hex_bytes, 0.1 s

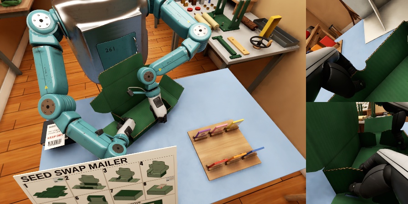R -153 635 325, -49 65 58, 76 0 64, 0, tips 12 40 124, 22 50 125, 4 54 126. L 22 615 328, 0 100 -1, -58 0 81, 0, tips 15 -41 122, 17 -53 123, 4 -52 124. Base. Camera 667, 0 82 57, 100 0 0

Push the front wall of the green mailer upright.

8138248227AD81D822FFF8008008008008008008008008007F47FC8007FF7F1835FFF800800800800800800800800800800800800
